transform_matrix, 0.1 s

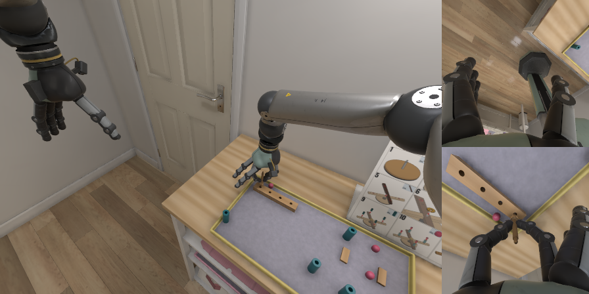R 629 -82 71, 0 0 -100, -25 97 0, 2, tips 0 -12 144, 23 95 135, 0 8 146, -23 94 136. L 471 368 354, 0 0 -100, 0 -100 0, 126, tips 0 76 145, 23 -74 147, 0 -74 147, -23 -74 147. Base. Camera 141 12 613, 77 9 -64, 11 -99 0
right matrix: -0.968 -0.251 -0.001 0.629 -0.251 0.968 0.000 -0.082 0.001 0.001 -1.000 0.071; gripper: 0.002; thumb: 0.000 -0.012 0.144; index: 0.023 0.095 0.135; middle: 0.000 0.008 0.146; ring: -0.023 0.094 0.136
left matrix: 1.000 0.000 -0.003 0.471 0.000 -1.000 -0.001 0.368 -0.003 0.001 -1.000 0.354; gripper: 0.126; thumb: 0.000 0.076 0.145; index: 0.023 -0.074 0.147; middle: 0.000 -0.074 0.147; ring: -0.023 -0.074 0.147
base: 0.000 0.000 0.000

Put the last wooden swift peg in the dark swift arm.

right matrix: -0.965 -0.264 -0.002 0.628 -0.264 0.965 -0.001 -0.092 0.002 0.000 -1.000 0.091; gripper: 0.000; thumb: 0.000 0.003 0.138; index: 0.023 0.088 0.140; middle: 0.000 -0.015 0.134; ring: -0.023 0.087 0.140
left matrix: 1.000 0.000 -0.002 0.470 0.000 -1.000 -0.002 0.368 -0.002 0.002 -1.000 0.354
